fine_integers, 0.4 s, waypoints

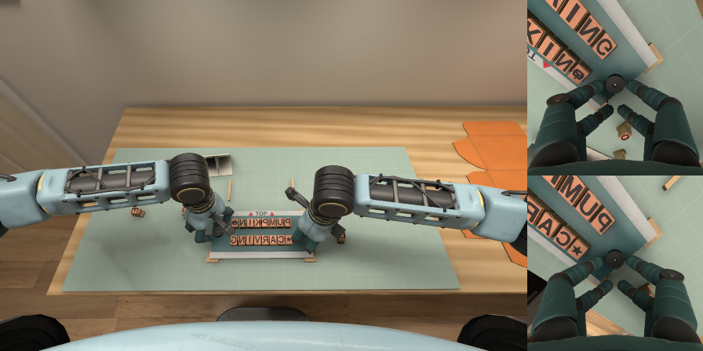R 324 -117 847, 0 0 -100, 73 -68 0, 28, tips 18 -22 131, 19 22 131, -19 11 127, -19 -11 127. L 348 127 848, 0 0 -100, -73 68 0, 28, tips 19 22 131, 19 -22 131, -19 -9 127, -19 11 128. Base. Head 0 57. Camera 123 0 1431, 54 0 -84, 0 -100 0
32370,-11667,84706,28778,12544,63,2797,1842,-2242,13109,1857,2176,13083,-1857,1096,12714,-1857,-1080,12725,34767,12727,84754,12505,-28802,15,2800,1929,2219,13084,1857,-2201,13126,-1857,-944,12739,-1857,1106,12757,0,0,0,1,10007

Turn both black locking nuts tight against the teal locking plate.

34174,-12119,84684,18951,25064,57,2869,1838,-2272,13105,1857,2183,13127,-1857,2129,13044,-1857,-2108,13054,33043,13192,84662,25030,-18945,3,2828,1864,2286,13083,1857,-2257,13121,-1857,-2083,13069,-1857,2112,13086,1,4,2,3,10007
